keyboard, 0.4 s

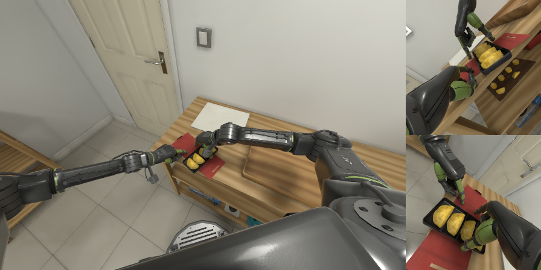R 2 557 367, -1 100 0, -74 -1 67, 60, tips 15 -3 126, 14 98 126, 7 45 62, -10 43 56, -22 42 51. L -137 605 344, 23 95 22, -68 31 -66, 0, tips 32 -78 94, 29 -110 121, 5 -40 64, -10 -38 59, -22 -38 54. Base. Head -14 50. Camera 593, 0 77 64, 100 0 0

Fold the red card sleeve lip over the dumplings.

R> d2 r13 s4 x14 thumb 0 9 -6 index 1 -8 0 middle 0 -1 12 ring 1 -2 10 little 0 -2 8
